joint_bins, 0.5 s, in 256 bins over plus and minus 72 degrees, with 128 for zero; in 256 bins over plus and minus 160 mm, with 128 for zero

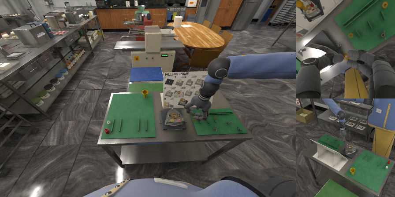R joints 108 60 -118 135 -76 -3 -67, 528 -329 120, 1 -1 -100, -64 -77 0, 8, tips 0 -17 159, 15 14 160, -15 14 160. Torso joints 787. Base. Camera 135 -11 723, 68 -2 -73, -3 -100 -1

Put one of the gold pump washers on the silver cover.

123 102 133 130 131 128 155 0 128 128 128 128 128 128 128 128 128 128 128 128 128
